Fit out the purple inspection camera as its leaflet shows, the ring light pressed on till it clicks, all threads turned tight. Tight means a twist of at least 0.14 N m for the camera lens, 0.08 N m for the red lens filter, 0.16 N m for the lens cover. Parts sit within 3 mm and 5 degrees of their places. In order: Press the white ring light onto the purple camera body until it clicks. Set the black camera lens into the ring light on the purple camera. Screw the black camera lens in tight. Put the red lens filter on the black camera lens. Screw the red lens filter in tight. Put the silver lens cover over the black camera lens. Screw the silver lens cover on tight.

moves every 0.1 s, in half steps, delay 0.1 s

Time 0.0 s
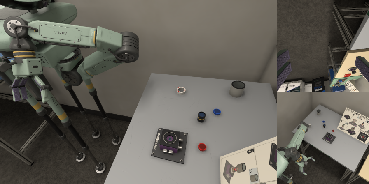C543 R391593350493583445594488469121e478578396

hold
R508502504
R518506507502498502460
R543512516506496502460
R567520526508492504460e536544565
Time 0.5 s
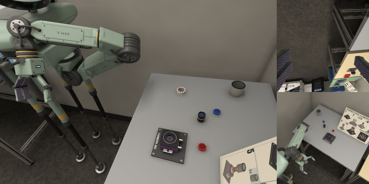C543 R396594352493584447595489470111e480581399

R591526535510490506460e541546623
R606530544512488506464e534548657
R612532548514486505500e518552659
R616532546514486505500e502554654
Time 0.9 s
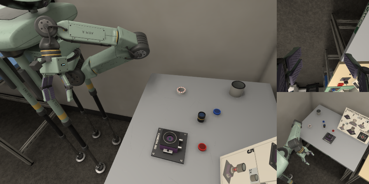C543 R417600360493588453597495478076e488593428

R618532546514486503500e482540661
R618532546514486503500e464524651
R618534548516486503500e453514636
R616534546514486503500e448508614
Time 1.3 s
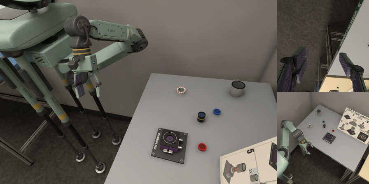C543 R441607370494592462599501487067e482600459

R616534544514484501500e449500592
R614532544514484501500e455494570
R618534546514484501500e452482562
R620534548514484499500e460482548
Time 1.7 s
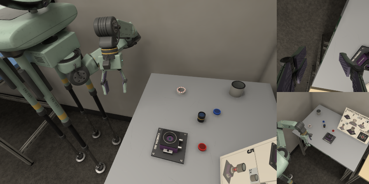C543 R466615379495595470600505498067e472600477

R616534546514486499500e465472533
R618536546514484499500e475472519
R618534544514484497500e490482504
R618536544514484497500e492472498
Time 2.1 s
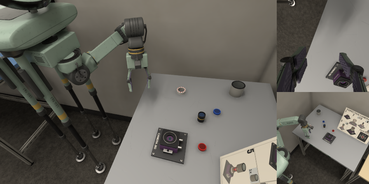C543 R490622389496598479599506509067e467596481

R618536546516484497500e498468490
R618536546516484497500e509482482
R616536542514484497500e521498475
R618538544514484497500
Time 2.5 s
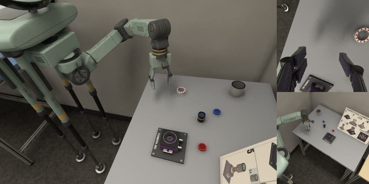C543 R514630399497599488598505520067e468593478

R616538542514484495500
R610538540514486495500
R593534533512488496500
R569528523510490496500
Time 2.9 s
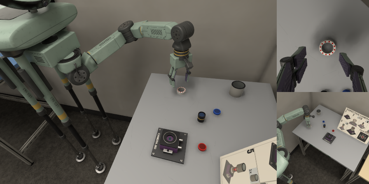C543 R537638408498600497595503530067e474595471

R542520510
R522512503504498496500
R510508500
R504502498
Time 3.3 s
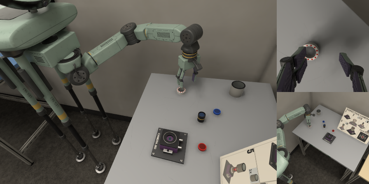C543 R543642410500600500594501533067e476596469

hold
hold
hold
hold
R488500494
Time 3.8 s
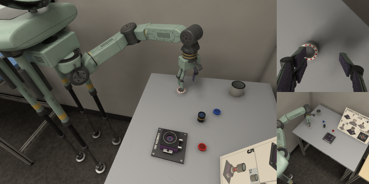C543 R543641409500600500594500533067e476596469

R474502489
R465502485
R468504487
R476512491
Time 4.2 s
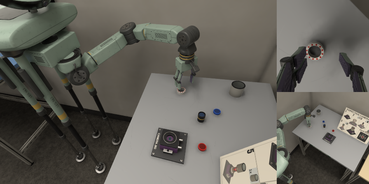C543 R537642407500600500594500533067e474596471

R486522493
R494528496
R498528500
R500524502
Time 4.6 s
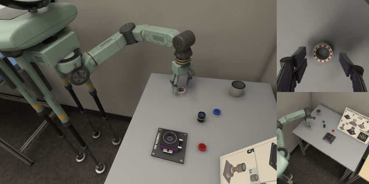C543 R535646406500600500594500533067e474598472

R500516500500498500490
R500512500
R500508500500500500468
hold
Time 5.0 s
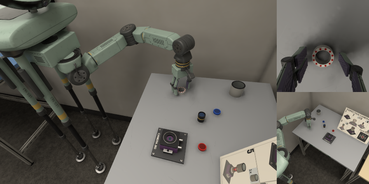C543 R535650406500600500594500534059e474599473

hold
hold
hold
hold
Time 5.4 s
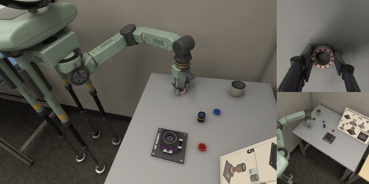C543 R535650406500600500594500534044e474599473

R500492500
R498482498
R483472487500496500500
R465466471500492500500
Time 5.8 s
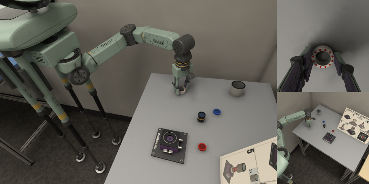C543 R534648406500600500594500534043e474597472

R440460450500488500500
R419456433500486502500
R405460423500484502500
R401464420500484502500
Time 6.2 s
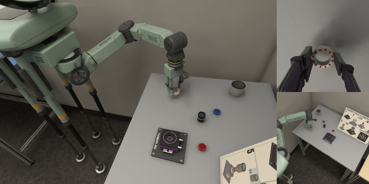C543 R520639394501600500591499542043e473591470

R401468420500484502500
R401470418500484502500
R401472418498484502500
R399476418498484502500e514472447
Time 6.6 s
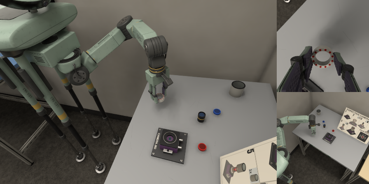C543 R500633378501600501585499553043e475583462

R401480420500484502500e526494439
R407486423500484502500e526496435
R428494441498488502500
R448500458498492502500
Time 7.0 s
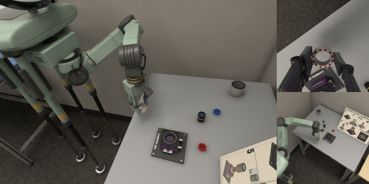C543 R480629362500600501578499562043e478580450

R471504477e509502478
R488508488500498500500e511516486
R496506496500498500500e508514494
hold
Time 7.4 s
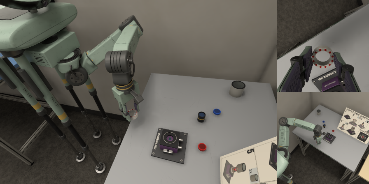C543 R474630357500600500577500564043e480581447

hold
hold
B501500500
B507501500
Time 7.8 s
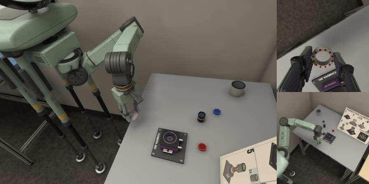C543 R474630357500600500576500565043e480581447

B519502500
B534503500
B547505500
R502502498 B556506500
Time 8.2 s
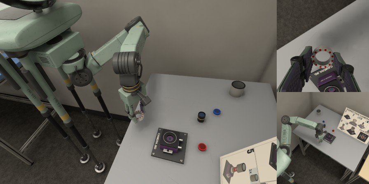C543 R486630353500600500576500565043e492581443

B562506500
B563506500
B561506500
B554506500
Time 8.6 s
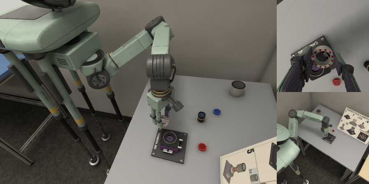C543 R511630344500600500576500565043e517581434

B546505500
B532503500
B519501500
hold
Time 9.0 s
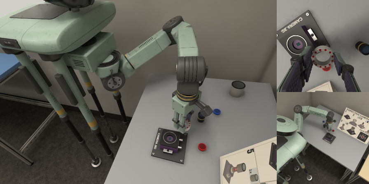C543 R525630339499600500576500565043e531581429

hold
hold
hold
hold
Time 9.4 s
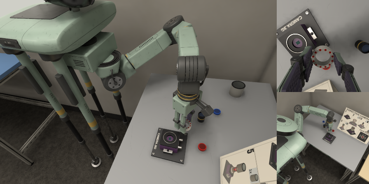C543 R525630339500600500576500565043e531581429

hold
hold
R496494496500492500500
R490488492500484500500
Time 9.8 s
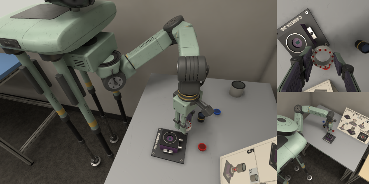C543 R525630339500600500575500566043e531581428

R473490483500472500500e507502478
R463500473500462500500e511506468
R465512473500462500500e507500470
R475516483500470500500e507506478
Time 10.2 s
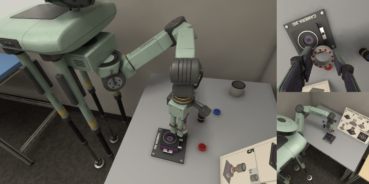C543 R518629334500600500557500582043e532580423

R484514491500480500500e511518486
R494512496500490500500e512522492
R498506498500496500500e508514498
hold
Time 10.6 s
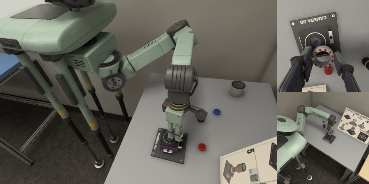C543 R516632333500600500549500587043e534583421

hold
hold
R490500498
R478502499
R472502497
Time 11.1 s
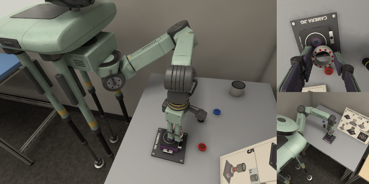C543 R515632333500600500549500587043e534583420

R474504497
R480508497
R486514499
R494518498
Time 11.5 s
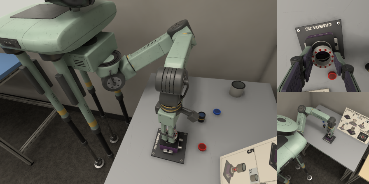C543 R510633332500600500549500587043e534582419

R498518500
R500514500
R500510500
R500506500
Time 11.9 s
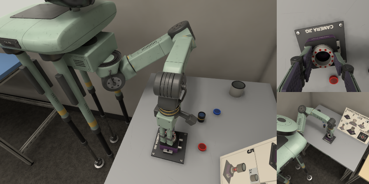C543 R509636332500600500549500587043e535584419

R500504500
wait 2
R500510500
R500514500
R500518500
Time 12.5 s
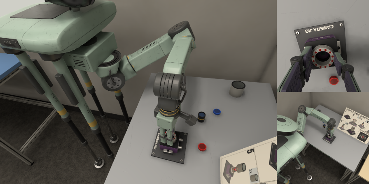C543 R509637332500600500549500587043e535584419

R500522500
R500524500
hold
hold
hold
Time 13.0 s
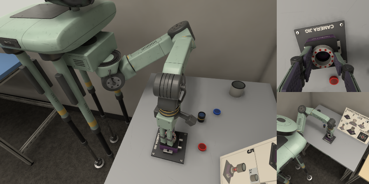C543 R509637332501600500549500587043e535584419

R500516500
R500508500
R500502500
R500498500
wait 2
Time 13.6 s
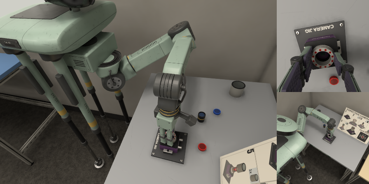C543 R509637332500600500549500587043e535584419

R500498500500500502511
R500496500
R500490500
R502482502502498500500
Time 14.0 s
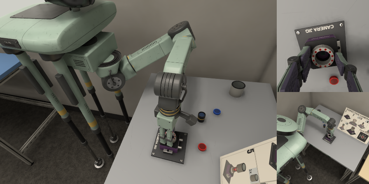C543 R509636332500600500549501587054e535583419

R508470508502494500500
R523462517500488500494
R553468536500474500500
R584486557500460500500e485508571
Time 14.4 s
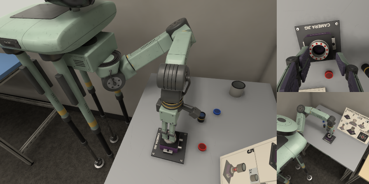C543 R515629336500600500540500592049e532581424

R601500570500454500500
R603512574500454500500
R601520572502454498500
R599528568502454498500
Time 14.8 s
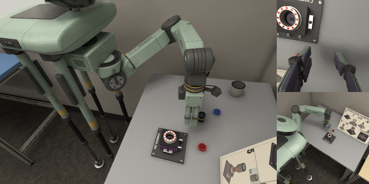C543 R537631351499600500507500600048e528584440

R574530551500464498500
R549528534500474498500
R525522517500486500500
R510516508502492500500
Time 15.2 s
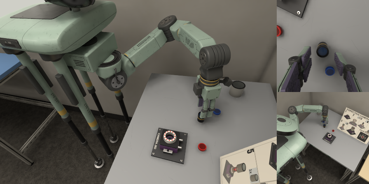C543 R548637359499600500486500599048e526587446

hold
hold
hold
hold
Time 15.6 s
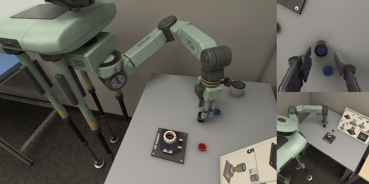C543 R548638359500600500485499599048e526587446

R496502496
R492506494
R492512494
R496520496
R498524498
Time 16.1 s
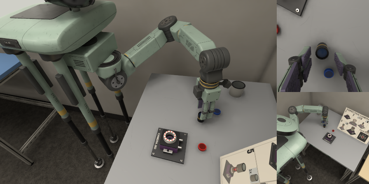C543 R547639358500600501485499599048e527587446

R498526500
R500520502e504516504
R500514500498500500494
R500508500
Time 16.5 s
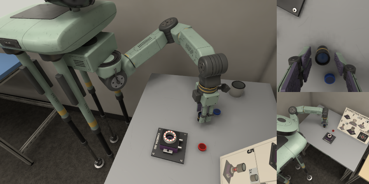C543 R547644358499600500485500599048e527590446

R500506500500500500474
R500504500
hold
hold
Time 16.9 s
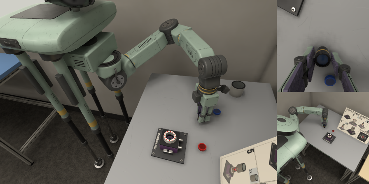C543 R547645358499600500485500599030e528590447

hold
hold
R500492500500498500492
R498482498
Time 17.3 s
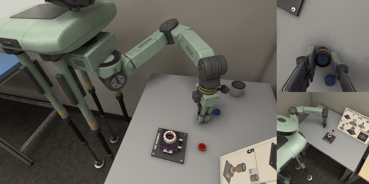C543 R547645358499600500485500599029e527590446

R488468490500490498500
R473456481500480498500
R449444462500470500500
R426440447500462502500e510472454
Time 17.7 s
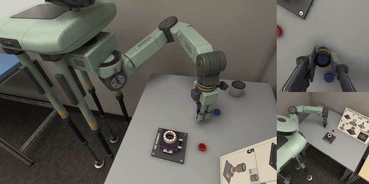C543 R543638356501600500475500597029e526583443

R410444435502456502500e516474439
R403452432500454502500e521484429
R405462431500456500500e513474427
R407470433500458500500e517486421
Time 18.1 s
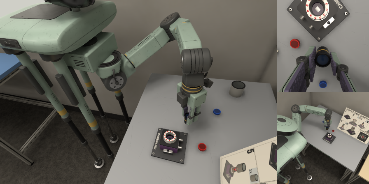C543 R524626342500600500446500584029e530578429

R424486447500466500500e514490435
R451502466500476502500
R475512483498486502500
R490512490498492502500
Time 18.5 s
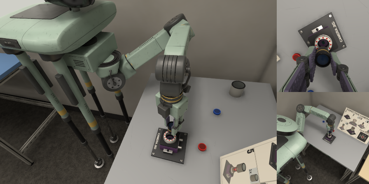C543 R510624333500600501429500570029e531576419

R498508498
R500502500
hold
hold
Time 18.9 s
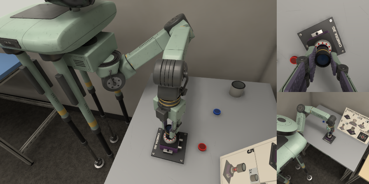C543 R509626332500600500427500569029e531576419

hold
R500504500
R500506500
R500508500
R500510500
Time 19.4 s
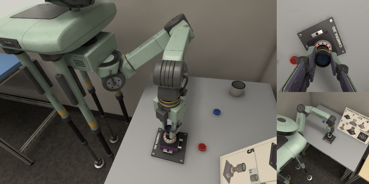C543 R509627332500600500427500569029e531576419

R500512500
R500510500
R500510500
R500510500
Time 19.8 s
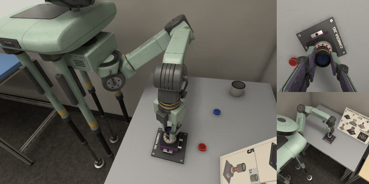C543 R509629332500600500427500569029e532577419

R500510500
R500510500
R500510500
R500510500
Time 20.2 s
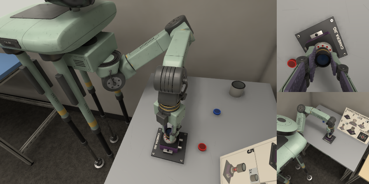C543 R509631332500600500427500569029e532578419

R500508500
R500506500
hold
hold
R500504500500548500500
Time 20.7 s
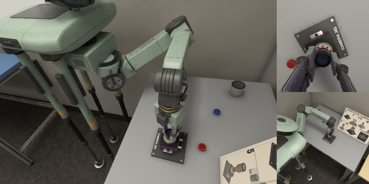C543 R509632332500600500427500569029e532578419

R498504500500596500500e524552487
R500504500500616500500
R500504500500618500500
R500504500500620500500e514534489
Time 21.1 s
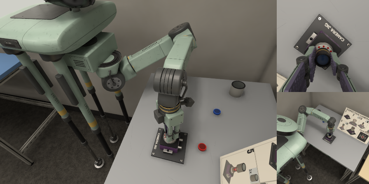C543 R509632332500600500483500599029e537588416

R500504498500620502500e510524494
R498504498500618502500e502504500
R498504498500618502500e500500498
R498504498500618502500e502504502
